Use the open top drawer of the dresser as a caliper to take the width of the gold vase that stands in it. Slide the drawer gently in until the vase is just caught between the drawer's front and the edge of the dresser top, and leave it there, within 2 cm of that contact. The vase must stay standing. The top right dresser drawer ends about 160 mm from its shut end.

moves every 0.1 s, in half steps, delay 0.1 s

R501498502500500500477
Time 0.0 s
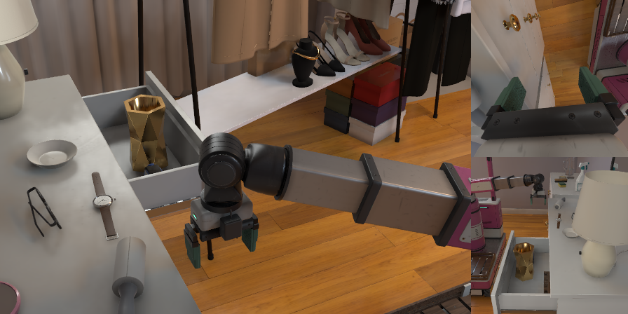C532 R495678451500600500591500541094e519634451

R505498511499500503500
R511500526498500505460
R518504547496500506476
R525506566495500507474
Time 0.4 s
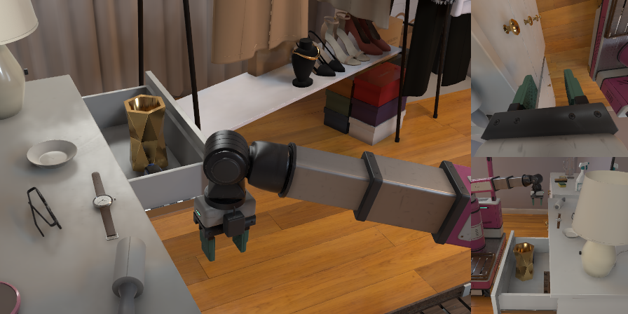C532 R497679456497600499591503541047e523635456

R532508583495500509500
R533510595496500511477
R531512600496500511500
R530512601496500511500
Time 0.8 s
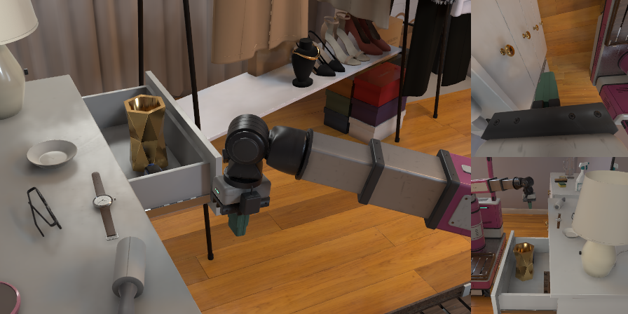C532 R503681473491599496591510541000e530637470

R525512601495500512500
R523510602495500513500
R520510604495500513500
R518510605495500513500
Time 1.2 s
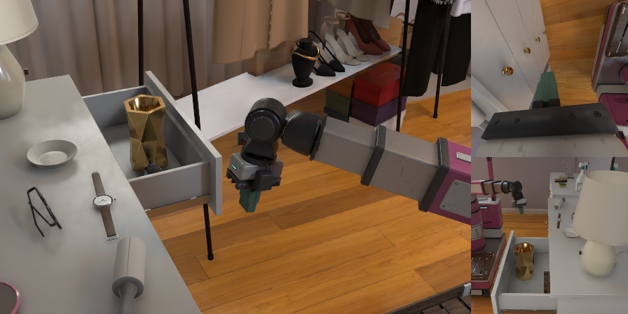C532 R508685498481598491589521541000e541642495

R515512604495500513500
R513512605494500514500
R507512606494500514500
R503510606495500513500
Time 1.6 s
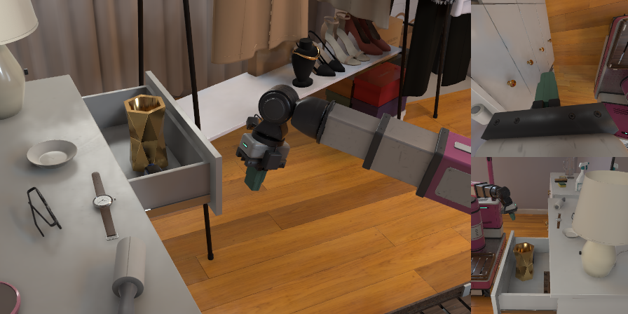C532 R510688518472595487586531539000e546644511

R500510605495500513500
R498512606494500514500
R494512605494500514500
R489512605495500513500
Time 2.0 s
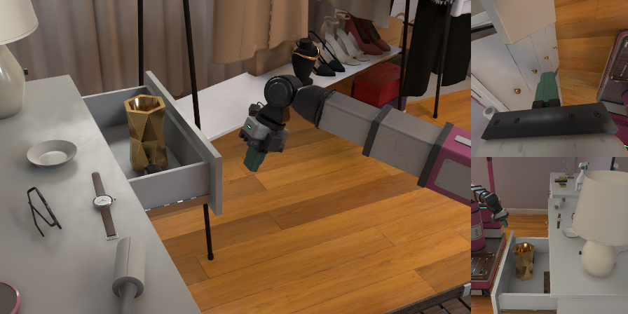C532 R510691540462591482583542538000e549649533

R484510604495500513500
R479510604495502513500
R474512602495502512500
R469512600495500512500
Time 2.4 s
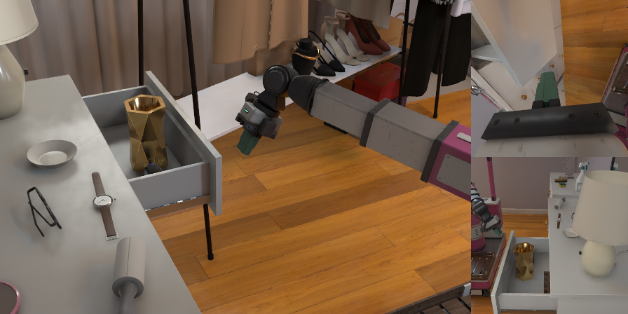C532 R506693563453586479578551536000e549653555

R459512598495500512500
R450512594496500511500
R443510579496500511500
R438506564495500509500
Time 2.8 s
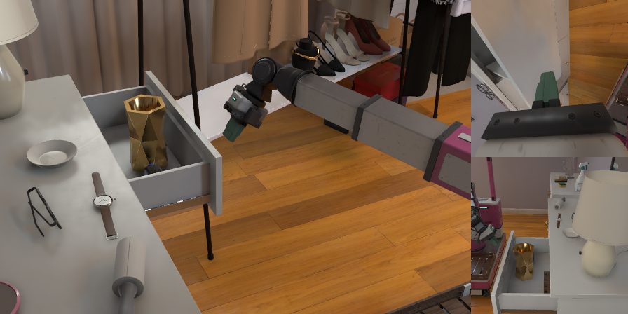C532 R496697583446581475573559534000e542658577

R438504542497500508500
R444502517497500508500
R456500497
R467498492
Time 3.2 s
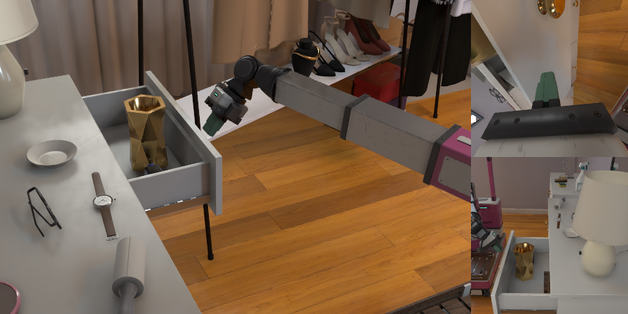C532 R483698590442577473570564532000e531661587

R475496490
R480496490
R485498492
R488498495
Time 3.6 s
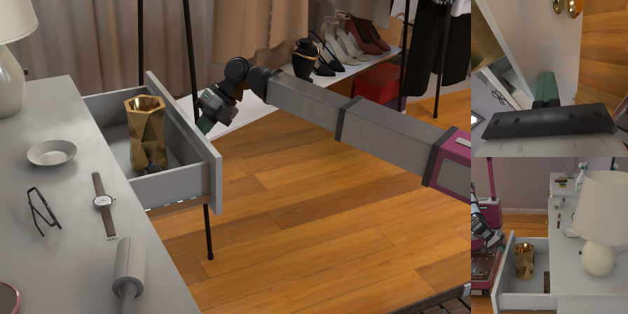C532 R478698588442577473570564532000e525661585

R487498495
hold
hold
hold
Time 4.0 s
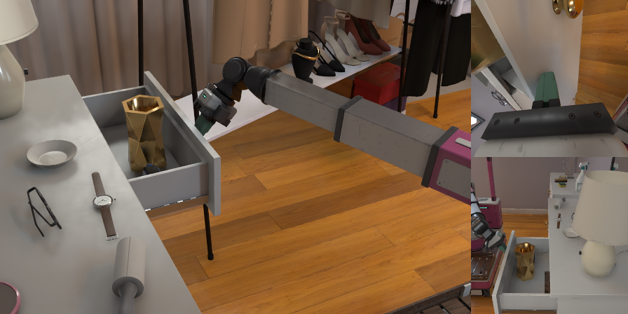C532 R477698588442577474570564532000e524661585

R483498493
R471498487
R463498483
R463498483
R463498484
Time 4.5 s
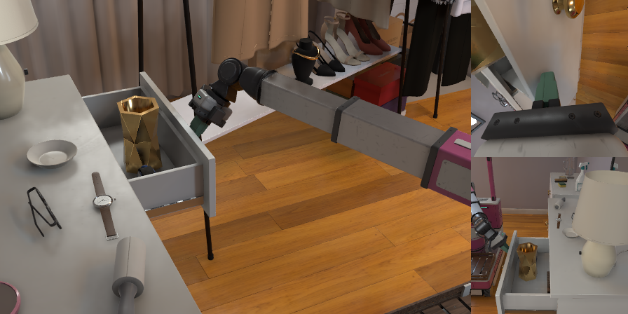C532 R473698586442577474570564532000e521661583

R465498484
R465498484
R465498484
R463498484
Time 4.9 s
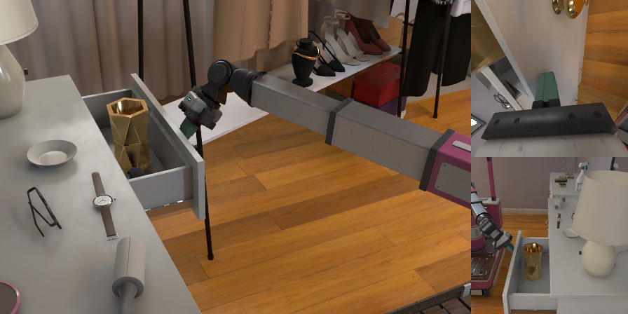C532 R467698583442577474570564532000e515661581

R463498484
R466498485
R471498487
R477498489
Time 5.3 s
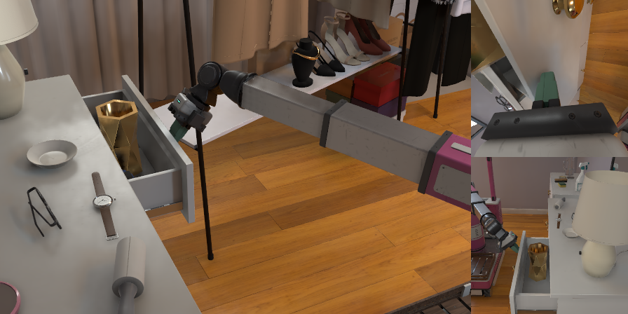C532 R461698580442577474570564532000e509661579

R478498491
R480498490
R482498491
hold
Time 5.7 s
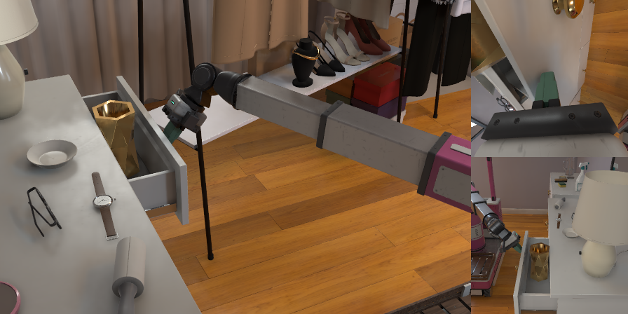C532 R457698579442577474570564532000e506661577

R491498495
hold
hold
R505494502
R520490508499500503540
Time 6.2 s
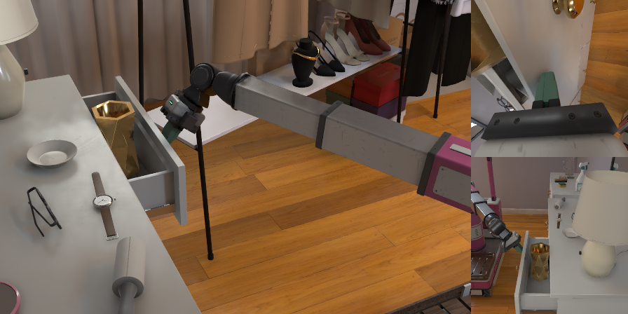C532 R457698579442577474570564532000e505661577

R543480519498500501540
R558468527500500500540
R563456529500500500540
R560452526500500500540
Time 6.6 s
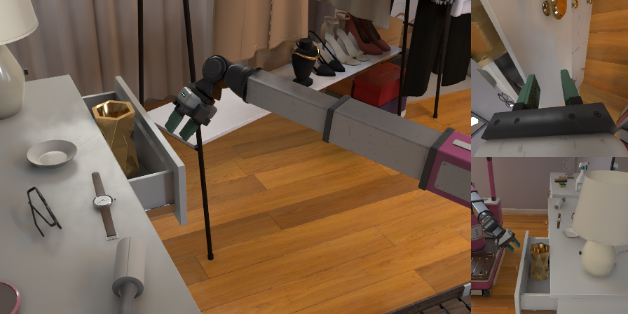C532 R466693583442577473570564532049e513657580

R544458521500500500540
R529472513500500500516
R513484505
hold
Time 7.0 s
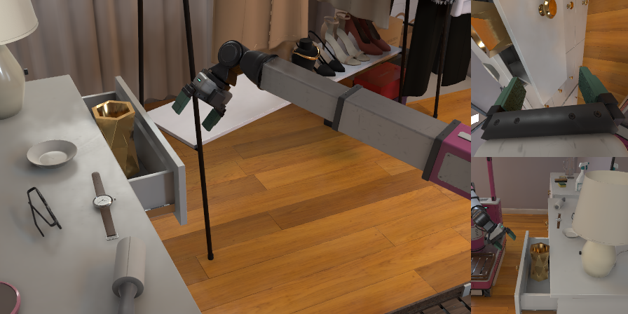C532 R474686586442577473570564532094e522650584

R501498502
hold
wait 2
R501496502
R501494502
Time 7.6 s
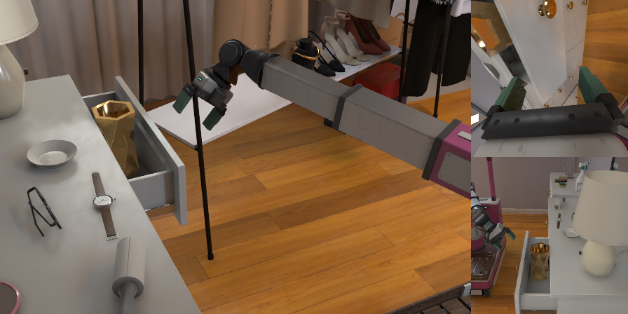C532 R474685587442577473570564532094e522650584

hold
hold
hold
hold
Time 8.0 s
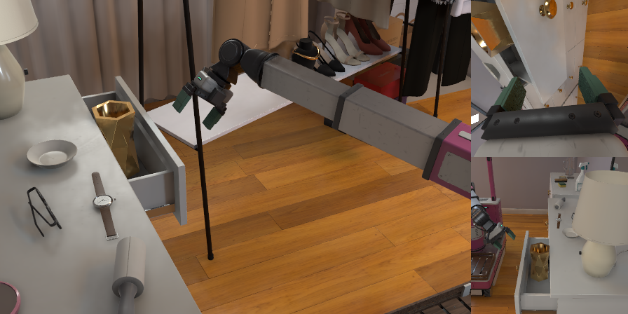C532 R474685587442577473570564532094e522649584

hold
hold
hold
hold
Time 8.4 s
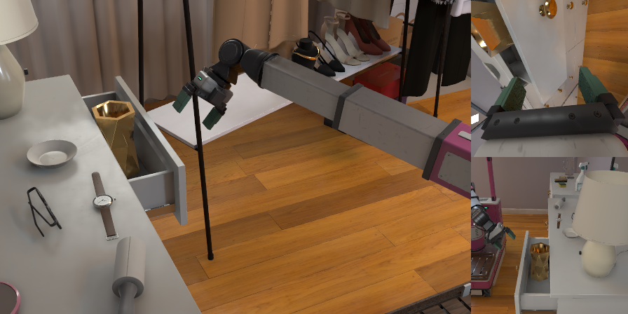C532 R474685587442577473570564532094e522649584

hold
hold
hold
hold
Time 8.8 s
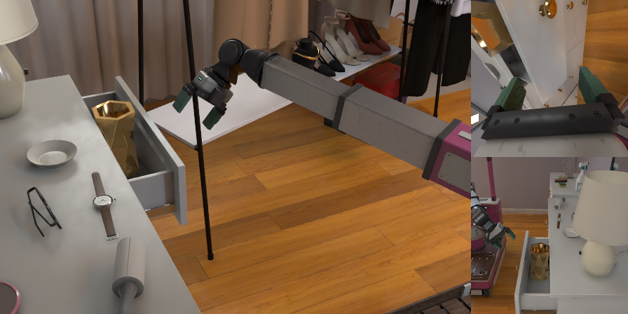C532 R474685587442577473570564532094e522649584

done
